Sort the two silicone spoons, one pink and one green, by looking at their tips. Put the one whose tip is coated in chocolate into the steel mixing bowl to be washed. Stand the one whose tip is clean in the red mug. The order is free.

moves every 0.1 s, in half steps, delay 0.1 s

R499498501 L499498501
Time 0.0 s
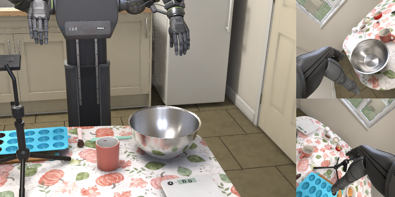C523 R418585576500600500519500402080t513490603i518589604m503590605r489590602l476588586e346541634 L527604615500600500481500598081t513510603i518411604m503411605r489410602l476412586e559550704

Lm500501500
Li498500500m500516499r500509501l500502501
Li497500500m500537488r500536496l502520506
Li496500500m501548468r502554473l505545497
Li497500500m502537463r502545457l506552474
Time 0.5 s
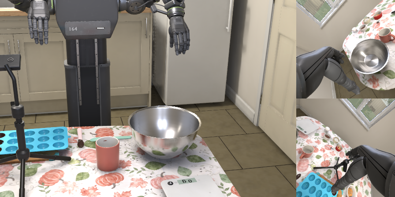C523 R418585576500600500519500402080t513490603i518589604m503590605r489590602l476588586e346541634 L527604615500600500481500598074t513510603i516411604m503437600r489433602l477423590e559549704

Li498500500m502517472r502522461l504534460
Ll502512467
Lm500501494l500501487
Lm500500496r500500498l501500498
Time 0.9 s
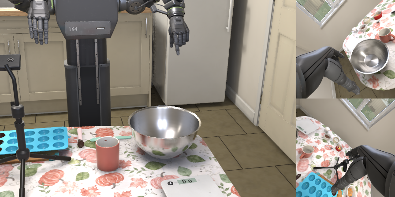C523 R418585576500600500519500402080t513490603i518589604m503590605r489590602l476588586e346541634 L527604615500600500481500598061t513511603i513411604m505463566r491467559l482468553e559549704

Rm500499500 Lr500500498l500500498
Ri498500500m500484499r500491501l500498501 Ll501500498
Ri496500500m500463488r500464495l502480506 Lr500500498
Ri496500500m501452468r502446473l505455497 Ll500499499
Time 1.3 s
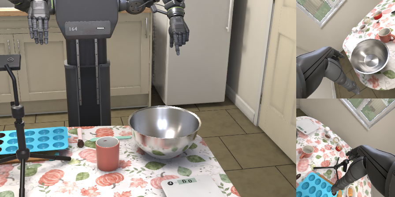C523 R418585576500600500519500402080t513490603i517589604m503581605r489585603l476586587e346541634 L527604615500600500481500598061t513511603i513411604m505463563r491467557l482468551e559549704

Ri497500500m502463463r502455456l506448474
Rm502483472l504466460 Lr500499499
Rr501496480l502488467
Rm500499494l500499487
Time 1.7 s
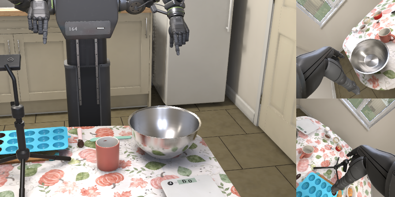C523 R418585576500600500519500402060t513490603i513589604m505537568r491533561l482532559e346541634 L527604615500600500481500598061t513511603i513411604m505463563r491466556l482467550e559549704

Rm500500496r500501496l500500496
Rr500501496l500501498 L501500504
Rr500500498l501500499 L511504509500498500500
Rr500500499l500500499 L526510519501498501500e508520520
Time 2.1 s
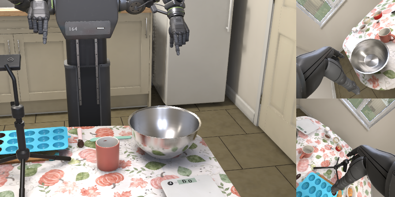C523 R418585576500600500519500402061t513489603i513589604m505537563r492534556l482533551e346541634 L527604615500600500481500598061t513511603i513411604m505463563r492466556l482467550e559550704

L542522530503496503500e514534539
L551536540504496507500e517554547
L552554547505500511500e520578556
L537574548507506516500e520604556
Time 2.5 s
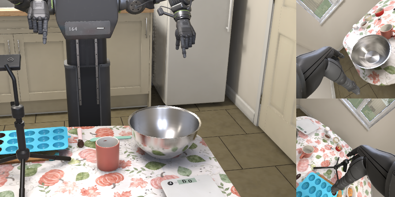C523 R418585576500600500519500402061t513489603i513589604m505537563r492534556l482532550e346541634 L535609620497600502479498598061t513511603i513411604m505463563r492466556l482467550e561555710

Re500500500 L504594543506514521500e513626540
Re501502499 L461608529506528524500e505644517
L411612510503544527500e495658486
L357604492501560527500e484660451
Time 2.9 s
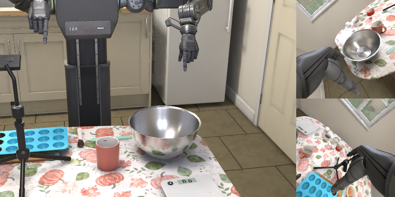C523 R419584576500600500519500402061t513489603i513589604m505537563r492534556l482532550e346541634 L534625626485599506490492599061t513511603i513411604m505463563r492466556l482467550e564576718

R497500503 L310586476495576524500e469662414
L273560469488590519500e454642378
L249534473481600512500e441612353
L246512487477606505500e433578338
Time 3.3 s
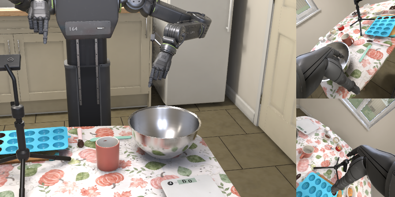C523 R419585576500600500519500402061t513489603i513589604m505537563r492534556l482532550e346541634 L503639622476596513535496594061t513511603i513411604m505463563r492466556l482467550e559603706

L258494506473606495500e426544334
L284488522471600489500e424516344
L319488533472592485500e426494361
L357492538474580484500e431480383
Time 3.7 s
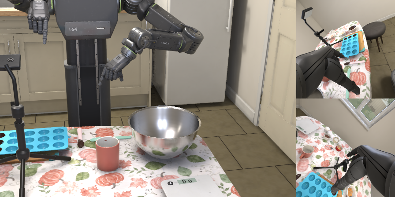C523 R418585576500600500519500402061t513489603i513589604m505537563r492534556l482532550e346541634 L463639623486599510582506557061t513511603i513411604m505463563r492466556l482467550e548613679

L396494538479564484500e443476411
L430498530483546488500e458478438
L460498521490528493500
hold
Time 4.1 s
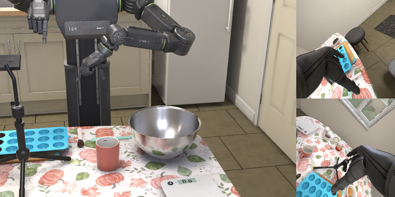C523 R418585576500600500519500402061t513489603i513589604m505537563r492534556l482532550e346541634 L446639628498600501597502523061t513511603i513411604m505463563r492466556l482467550e537609662

hold
hold
hold
hold
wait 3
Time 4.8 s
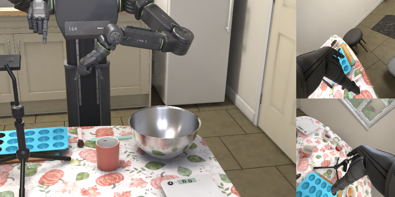C523 R418585576500600500519500402061t513489603i513589604m505537563r492534556l482532550e345541634 L445639629498600500598502520061t513511603i513411604m505463563r492466556l482467550e536609660

L495518491t500496501i500504501
L487542477t500492501i500509500
L477570461t500489497i500510497
L470590448t500488491i500512489
L466606444t500488487i500511487
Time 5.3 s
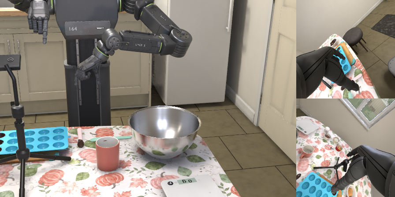C523 R418585576500600500519500402061t513489603i513589604m505537563r492534556l482532550e346541634 L443645625498600500598502520049t513503604i513420604m505463563r492466556l482467550e533611659

L468616445t500490489i500510490
L472622452497500500500t501489494i501510496
R500498503 L478622463t501490497i501509499
L485612476t500494499i500505500
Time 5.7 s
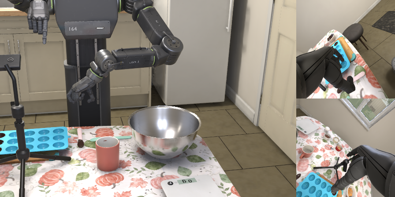C523 R418585576500600500519500402061t513489603i513589604m505537563r492534556l482532550e346541634 L437664616498600501598502519028t513489591i513434592m505463563r492466556l482467550e524619657

L493600487i500504500
L497580494
L500562500
L501538501t501498500
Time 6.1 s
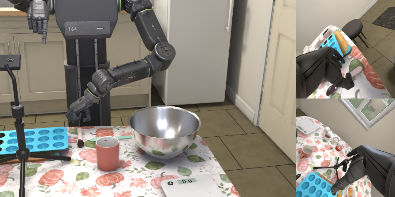C523 R418585576500600500519500402061t513489603i513589604m505537563r492534556l482532550e345541634 L435681612498600500598502519019t513483591i514440592m505463563r492466556l482467550e517626659

Lt500500499i500502499
Lt500495498i501507497m500500498r500500498l500500498
Lt500501500i500501500m500500499r500501500l500501500
Lt500499501i499498501r500501500
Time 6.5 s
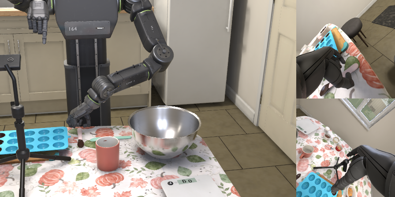C523 R418585576500600500519500402061t513489603i513589604m505537563r492534556l482532550e345541634 L435686612498600500598502519016t514481590i514443591m505463562r492466555l482467550e516627660

Lm500500501r500500501l500500501
L501500501
L501504501i500499500
L501510501
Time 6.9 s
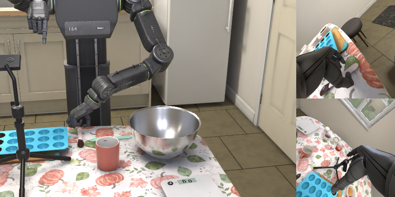C523 R418585576500600500519500402061t513489603i513589604m505537563r492534556l482532550e345541634 L435686612498600500598502520016t514480591i514441592m505463562r492467556l482467550e516627660

L499512501
L499512501
L500512503
L501512501
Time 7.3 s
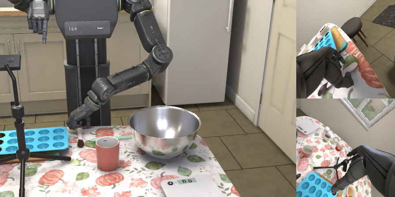C523 R418585576500600500519500402061t513489603i513589604m505537563r492534556l482532550e345541634 L435688612498600500598502520016t514480591i514441592m505463562r492466556l482467550e515628660

L501514501
L501514501
L500512503
L500512503
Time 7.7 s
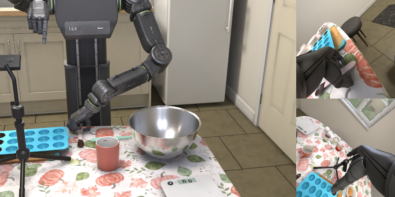C523 R418585576500600500519500402061t513489603i513589604m505537563r492534556l482532550e345541634 L435691612498600500598502520016t514480591i514441592m505463562r492466556l482467550e514629660

L500498503
hold
hold
L501498501t501501500
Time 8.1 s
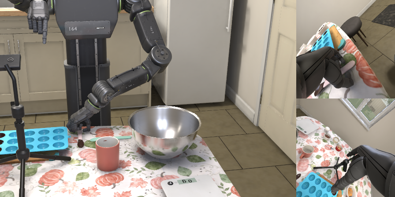C523 R418585576500600500519500402061t513489603i513589604m505537563r492534556l482532550e345541634 L435691612498600500598502520016t513480590i514441591m505463562r492466556l482467550e514629661

hold
hold
hold
L500498503t500497500i500503500
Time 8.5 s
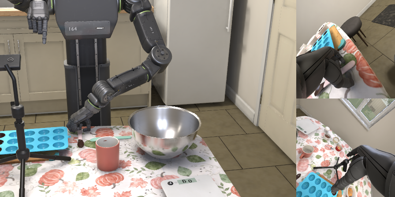C523 R418585576500600500519500402061t513489603i513589604m505537563r492534556l482532550e345541634 L435691612498600500598502520017t514481590i514441591m505463562r492466556l482467550e514629661

Lt500495500i500505500
hold
Li500505500
Lt500498500i500505500
L501498501t500498500i500505500
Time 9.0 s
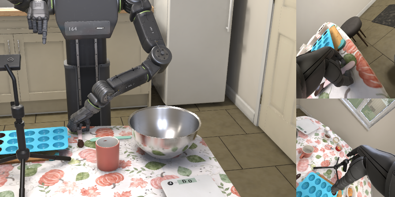C523 R418585576500600500519500402061t513489603i513589604m505537563r492534556l482532550e345541634 L435691612498600500598502520010t514477590i515446592m505463562r492466556l482467550e514629661

Lt500498500i500505500
Lt500497500i500505500
Lt500500499i500502499
Lt501497498i501504497m500500498r500500498l501500498
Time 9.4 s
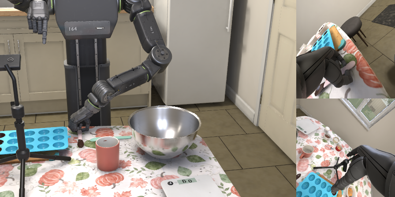C523 R418585576500600500519500402061t513489603i513589604m505537563r492534556l482532550e345541634 L435691612498600500598502520005t514475591i515450593m505463562r492466556l482467550e514629661

L501496501m500500497
L500480503t501495498i501504498r500500497
L500460503m500500497l501500498
L500430503t500496499m500500497r500500498
